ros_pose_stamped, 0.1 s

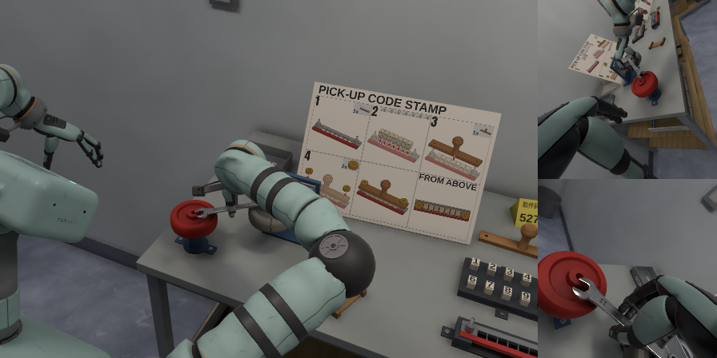R 598 -93 967, 1 0 -100, 86 52 1, 19, tips 13 24 104, 18 55 105, 3 55 106. L 480 201 1056, -1 0 -100, -64 76 0, 81, tips 13 10 103, 18 -89 104, 3 -90 105. Base. Camera -156 -493 1682, 74 31 -60, 41 -91 3
right_pose: {position: {x: 0.5976, y: -0.0926, z: 0.9668}, orientation: {x: 0.492, y: 0.871, z: 0.003, w: 0.003}}
right_gripper: {position: 0.0188}
right_thumb: {thumb_x: 0.0129, thumb_y: 0.0236, thumb_z: 0.1045}
right_index: {index_x: 0.0177, index_y: 0.0548, index_z: 0.1051}
right_middle: {middle_x: 0.0035, middle_y: 0.0553, middle_z: 0.1057}
left_pose: {position: {x: 0.4797, y: 0.2008, z: 1.0558}, orientation: {x: 0.343, y: -0.939, z: -0.001, w: 0.003}}
left_gripper: {position: 0.0806}
left_thumb: {thumb_x: 0.0127, thumb_y: 0.0104, thumb_z: 0.1033}
left_index: {index_x: 0.0178, index_y: -0.0891, index_z: 0.1042}
left_middle: {middle_x: 0.0034, middle_y: -0.0896, middle_z: 0.1052}
base: {forward: 0.0000, left: 0.0000, turn_left: 0.000}

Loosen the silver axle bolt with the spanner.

right_pose: {position: {x: 0.5929, y: -0.0901, z: 0.9603}, orientation: {x: 0.484, y: 0.875, z: -0.003, w: 0.000}}
right_gripper: {position: 0.0190}
right_thumb: {thumb_x: 0.0127, thumb_y: 0.0234, thumb_z: 0.1045}
right_index: {index_x: 0.0177, index_y: 0.0546, index_z: 0.1052}
left_pose: {position: {x: 0.4797, y: 0.2007, z: 1.0559}, orientation: {x: 0.343, y: -0.939, z: -0.001, w: 0.003}}
left_thumb: {thumb_x: 0.0127, thumb_y: 0.0103, thumb_z: 0.1033}
left_index: {index_x: 0.0178, index_y: -0.0890, index_z: 0.1043}
base: {forward: 0.0001, left: 0.0000, turn_left: 0.000}
